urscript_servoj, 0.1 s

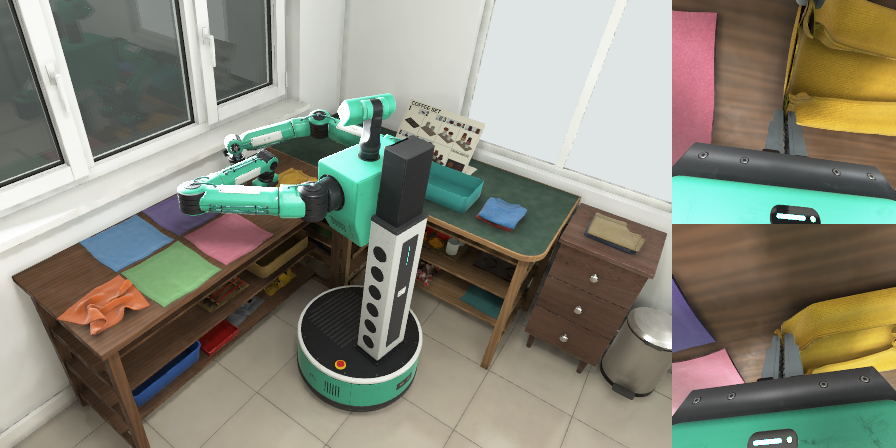R joints 97 -16 -106 53 -69 86 -121, 587 195 817, -13 -6 -99, 13 -99 5, 3. L joints 90 50 -94 131 79 -84 90, 457 179 816, 16 -3 -99, 15 -99 5, 3. Torso joints 481. Base. Camera -943 1167 1963, 56 -57 -60, -69 -73 5
servoj([1.6945, -0.2780, -1.8434, 0.9248, -1.1977, 1.5085, -2.1166]) # right
rq_move(247) # right
servoj([1.5767, 0.8768, -1.6340, 2.2877, 1.3722, -1.4713, 1.5744]) # left
rq_move(247) # left
set_torso([0.481])
set_base([0.000, 0.000, 0.0000])

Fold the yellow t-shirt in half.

servoj([1.7346, -0.2286, -1.8139, 0.9771, -1.1799, 1.5317, -2.1123]) # right
rq_move(254) # right
servoj([1.6196, 0.8245, -1.5948, 2.2668, 1.4441, -1.5209, 1.5967]) # left
rq_move(255) # left
set_base([0.000, 0.000, 0.0006])
